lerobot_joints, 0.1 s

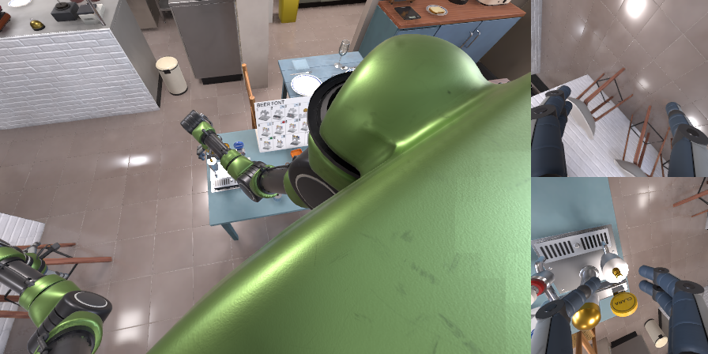R joints 3 25 71 -19 -111 -53, 619 -253 1012, 20 20 -96, 67 69 28, 53, tips 0 -35 146, 12 35 147, -12 35 147. L joints 18 36 57 -13 -103 -16, 688 442 1044, 45 16 -88, -89 4 -45, 126, tips 0 75 145, 12 -74 147, -12 -74 147. Torso joints 831. Base. Head -48 63. Camera 78 -46 1816, 30 -34 -89, -74 -67 0
{"right_j1.pos": 3.0, "right_j2.pos": 25.3, "right_j3.pos": 70.7, "right_j4.pos": -19.0, "right_j5.pos": -110.5, "right_j6.pos": -53.2, "right_grip.pos": 42, "right_thumb_x.pos": 0.0, "right_thumb_y.pos": -35.3, "right_thumb_z.pos": 145.7, "right_index_x.pos": 11.5, "right_index_y.pos": 34.7, "right_index_z.pos": 146.6, "right_middle_x.pos": -11.5, "right_middle_y.pos": 34.7, "right_middle_z.pos": 146.8, "left_j1.pos": 17.8, "left_j2.pos": 36.2, "left_j3.pos": 57.2, "left_j4.pos": -12.6, "left_j5.pos": -103.1, "left_j6.pos": -16.2, "left_grip.pos": 100, "left_thumb_x.pos": 0.0, "left_thumb_y.pos": 75.2, "left_thumb_z.pos": 145.4, "left_index_x.pos": 11.5, "left_index_y.pos": -74.1, "left_index_z.pos": 146.5, "left_middle_x.pos": -11.5, "left_middle_y.pos": -74.1, "left_middle_z.pos": 146.5, "t1.pos": 830.8, "forward.pos": 0.0, "left.pos": 0.0, "turn_left.pos": 0.0, "pan.pos": -47.8, "tilt.pos": 63.0}

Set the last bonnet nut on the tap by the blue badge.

{"right_j1.pos": 2.9, "right_j2.pos": 23.8, "right_j3.pos": 75.4, "right_j4.pos": -21.0, "right_j5.pos": -108.7, "right_j6.pos": -64.5, "right_grip.pos": 42, "right_thumb_x.pos": 0.0, "right_thumb_y.pos": -35.2, "right_thumb_z.pos": 145.7, "right_index_x.pos": 11.5, "right_index_y.pos": 34.5, "right_index_z.pos": 146.5, "right_middle_x.pos": -11.5, "right_middle_y.pos": 34.4, "right_middle_z.pos": 146.8, "left_j1.pos": 17.8, "left_j2.pos": 36.1, "left_j3.pos": 57.2, "left_j4.pos": -12.6, "left_j5.pos": -103.1, "left_j6.pos": -16.2, "left_grip.pos": 100, "left_thumb_x.pos": 0.0, "left_thumb_y.pos": 75.2, "left_thumb_z.pos": 145.4, "left_index_x.pos": 11.5, "left_index_y.pos": -74.1, "left_index_z.pos": 146.5, "left_middle_x.pos": -11.5, "left_middle_y.pos": -74.1, "left_middle_z.pos": 146.5, "t1.pos": 830.7, "forward.pos": -0.1, "left.pos": 0.1, "turn_left.pos": 0.0, "pan.pos": -47.8, "tilt.pos": 63.0}
